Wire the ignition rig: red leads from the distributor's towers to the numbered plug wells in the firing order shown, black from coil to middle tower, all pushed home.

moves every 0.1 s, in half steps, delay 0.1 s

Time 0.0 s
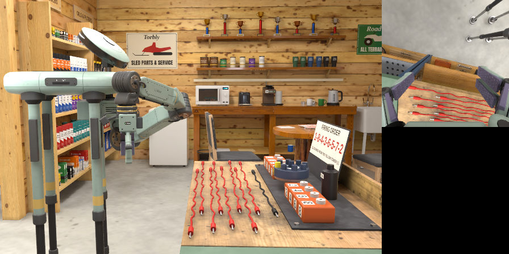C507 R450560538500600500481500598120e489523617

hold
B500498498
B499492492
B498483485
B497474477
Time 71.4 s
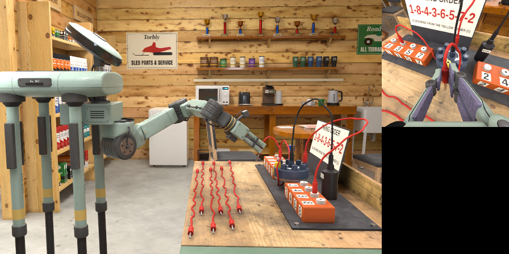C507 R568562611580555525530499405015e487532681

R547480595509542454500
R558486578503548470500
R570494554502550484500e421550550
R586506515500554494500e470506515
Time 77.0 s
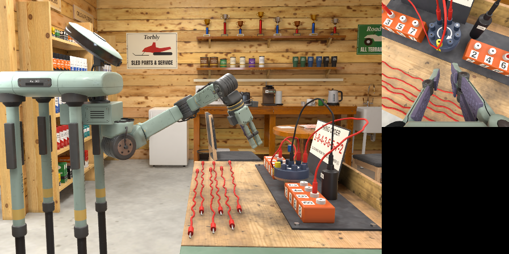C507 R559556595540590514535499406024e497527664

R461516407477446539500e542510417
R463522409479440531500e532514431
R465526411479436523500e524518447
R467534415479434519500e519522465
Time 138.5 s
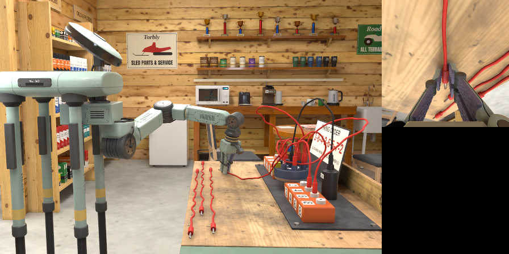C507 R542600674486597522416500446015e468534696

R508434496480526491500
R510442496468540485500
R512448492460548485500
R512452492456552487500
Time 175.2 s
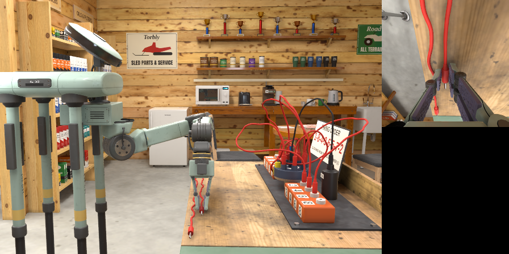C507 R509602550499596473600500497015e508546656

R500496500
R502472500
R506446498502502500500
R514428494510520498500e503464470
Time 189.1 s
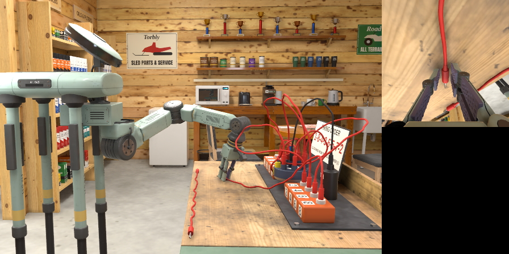C507 R539602646478595523417494445024e481534687

hold
hold
hold
hold
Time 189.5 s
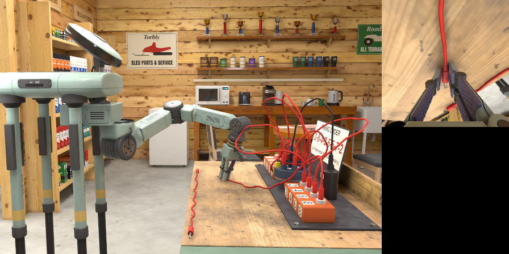C507 R539602646478595523417494445015e481534687

hold
hold
R500490500
R500462500
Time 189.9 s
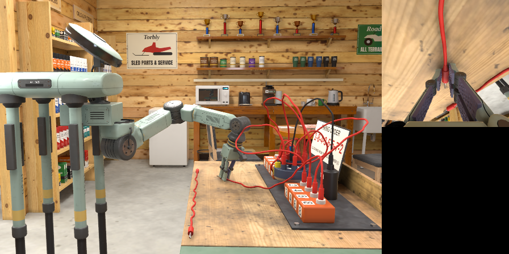C507 R539602646478595523417494445015e481534687

R506428502494494494500
R514396504479482483500
R524382507471468475500
R536382511471454469500
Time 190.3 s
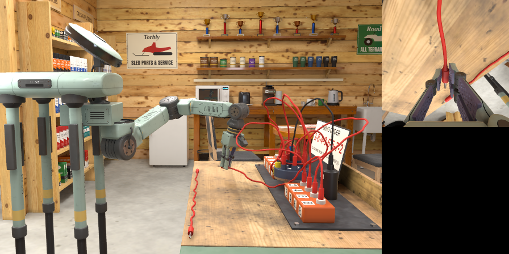C507 R541586647484598513421495439015e477529687

R548400513473446467500e461488519
R552426514473446463500e463518531
R552448514473450457500e457530539
R546466513474456449500e439532546
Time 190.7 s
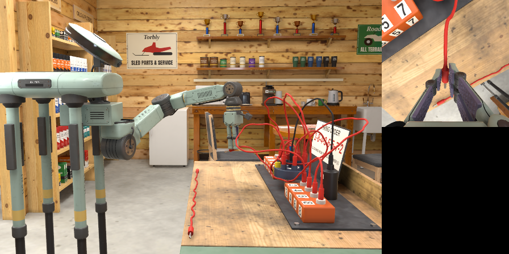C507 R550567649508599492447497415015e468527692

R542474509476462443500
R540478505478470439500
R542480503480474435500
R540482499482480432500
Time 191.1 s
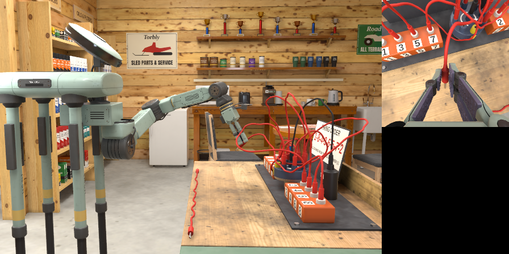C507 R558562651543589484467499405015e455534701

R540484493482486430500
R544486487484494430500
R545490477484504432500
R545496465484520440500
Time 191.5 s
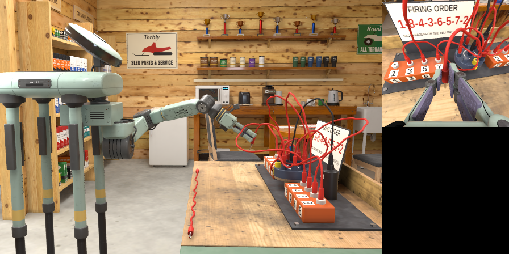C507 R568558650584551481478500403015e443546708

R541504459487532454500
R533508463491536474500
R525506471496532488500
R519504477500528496500
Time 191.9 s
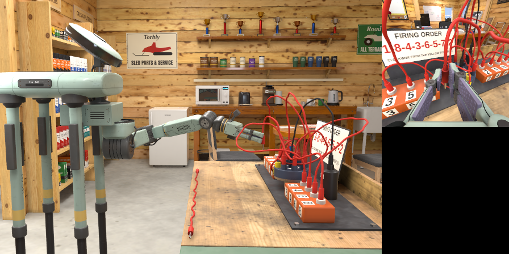C507 R576558642588525459458500409015e444565709

R517504477502528502500
R521508473504536506500
R531508461504542508500
R542510445504538506500
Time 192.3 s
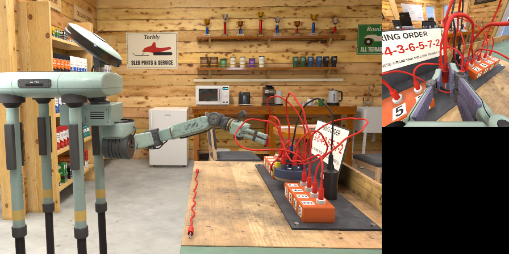C507 R580559638576528441438500421015e452569707

R546508439504528504500
R544506447504514502500
R535502463
R517500479
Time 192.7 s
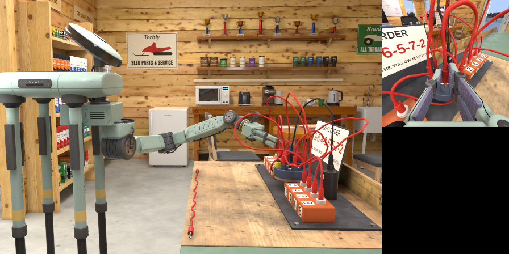C507 R589561627564531429426500433015e469573700

hold
hold
R500500502
hold
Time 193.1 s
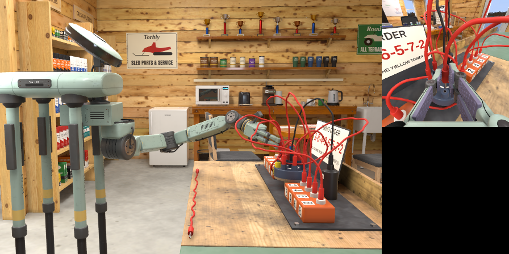C507 R590561625564531430426500433015e472572699

hold
R500510500
R502520500
R502526502
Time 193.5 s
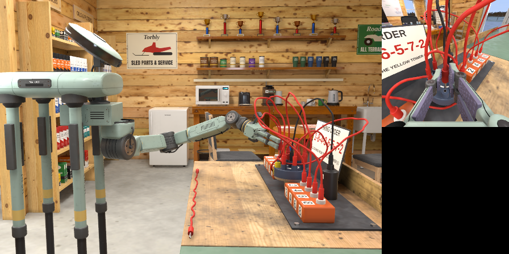C507 R590562625564531430426500433015e471573699

R502528500
R500532500
R500542500
R502544500
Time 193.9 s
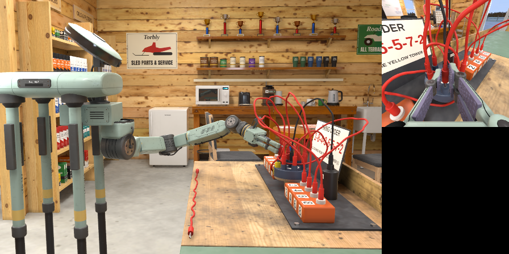C507 R590567625564531430426500433015e471576698

R502540500
R502546498
R502542498
R502540498
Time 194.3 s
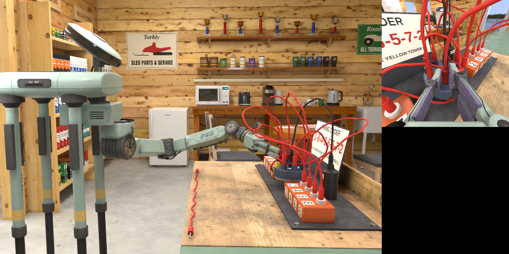C507 R590572625565529430426501432015e470581698

hold
R504530498
R502520498
R502508498
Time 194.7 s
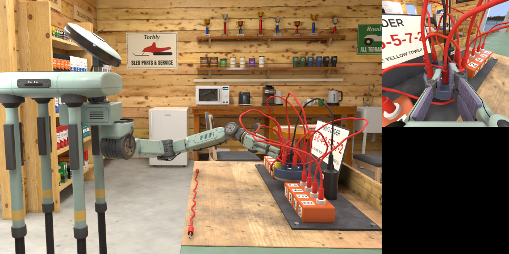C507 R590572625565527429426501432015e469583698

R502498498
hold
R502498500
hold
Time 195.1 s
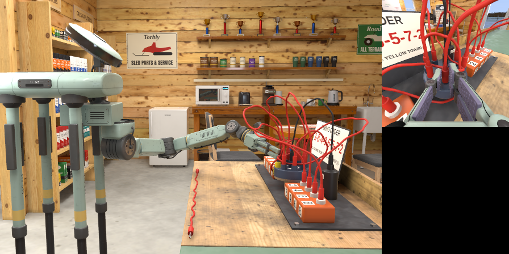C507 R590572625564531430426500433015e470580698

hold
hold
R502498500500500500510
R502498500500500500509
hold
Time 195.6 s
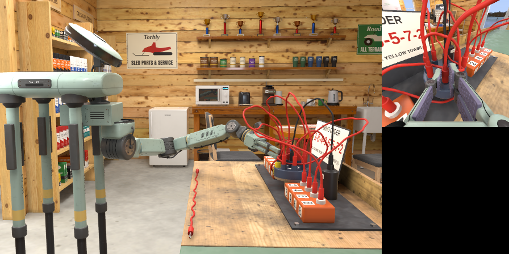C507 R590572625564531430426500433016e470579698

hold
hold
hold
R490496510
R473490529
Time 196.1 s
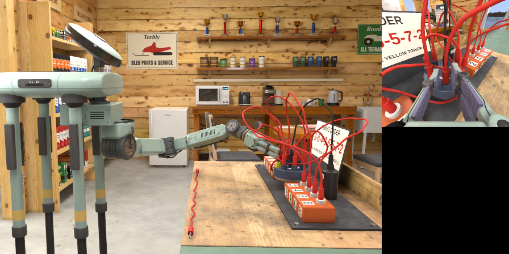C507 R591572625564531430426500433024e470579698

R450480554504502502500
R432472574508506506500
R414464585518514515500
R402466587533522527500
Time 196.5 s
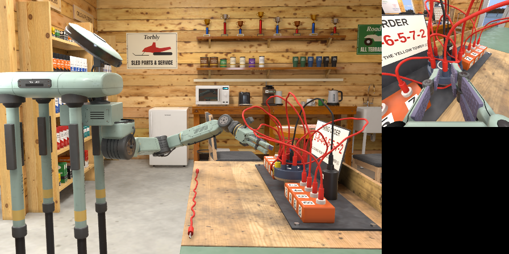C507 R580567637562535430425501434024e462578702

R390472573545530533500
R378486554551534535500
R369500534553534532500
R363510522555534530500
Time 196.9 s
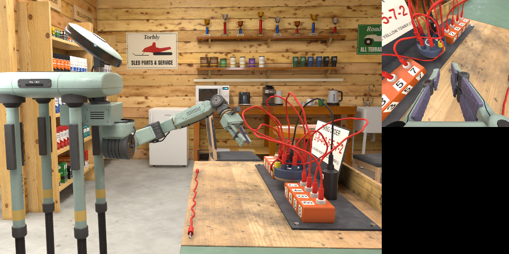C507 R557563650537567436413501451024e454561707

R357516522559534526500
R357520532561532524500
R380522558561532522500e448430496
R421522590561530518500e466440491
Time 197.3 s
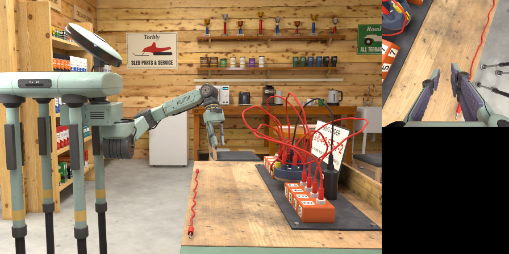C507 R528566656513592464404502472024e444546707

R443528608562530514500e470452491
R439540610562530512500e456466495
R437554590558528508500
R446570558550524505500
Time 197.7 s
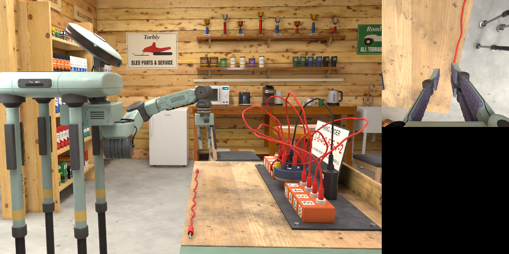C507 R515573677501600504400501493024e435536706

R461576531538518503500
R478566513522510501500
R494540504
R500518500
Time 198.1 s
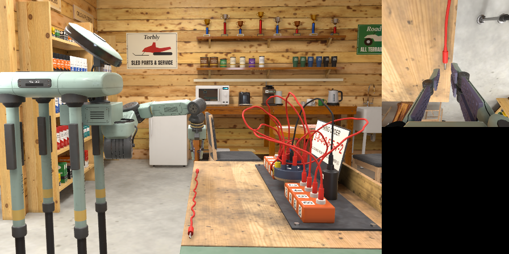C507 R508587683501597526400500503024e427537707

hold
hold
hold
R500532486500502500500
R499562476500504500500
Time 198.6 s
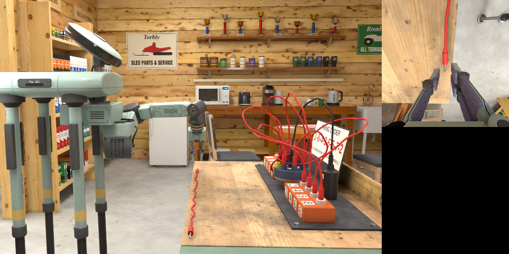C507 R508588683501597526400500503024e427538707

R499564478
R502544490
R500528498
R500518500
